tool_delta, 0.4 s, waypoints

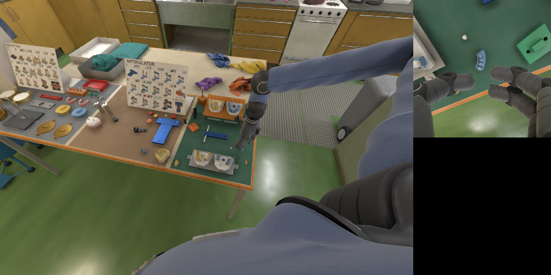R 200 719 515, -1 100 0, 67 1 74, 20, tips 0 -22 158, 15 20 160, -15 20 160. Base. Head -20 52. Camera 780, 0 79 61, 100 0 0

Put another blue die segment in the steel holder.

R515498542500500500501t500500500i500500500m500500500 B500500500
